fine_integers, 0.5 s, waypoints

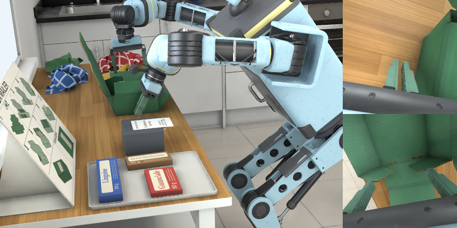R 512 -273 107, -6 1 -100, 100 -1 -6, 105. L 519 18 26, 47 -3 -88, 3 -100 5, 8. Base. Camera 668 1635 570, -15 -93 -33, -98 18 -5
51194,-27328,10729,-22019,-21709,617,10500,51929,1778,2579,30085,587,7510,802,0,0,0

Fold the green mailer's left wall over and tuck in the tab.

50520,-27157,9000,-21302,-21017,1932,10557,52186,2264,1354,30495,421,7957,901,12,-1,1
